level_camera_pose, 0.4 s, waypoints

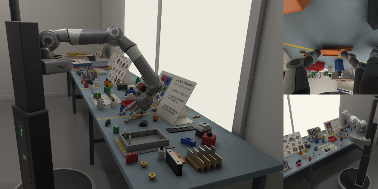R -11 585 1489, -38 85 38, -70 0 -71, 65, tips 0 -45 176, 30 125 157, 0 44 178, -30 124 157. Base. Camera 608, 1 29 96, 100 -3 0
R497646622462585538430500429065t500500500i500500500m500500500r500500500 B500500500

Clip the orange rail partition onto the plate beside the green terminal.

R497646622467586538429504429072t500494501
